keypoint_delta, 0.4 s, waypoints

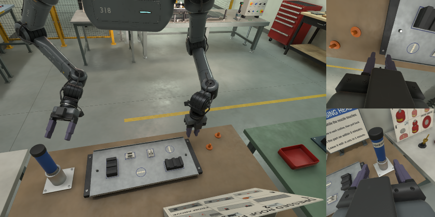R -405 576 460, -9 45 -89, -100 0 10, 72. L 181 667 578, 0 100 0, -97 0 -23, 31. Base. Camera 758, 3 66 75, 100 -5 0

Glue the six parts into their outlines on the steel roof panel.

R500500500 L649514556501501501501500501 B500500500
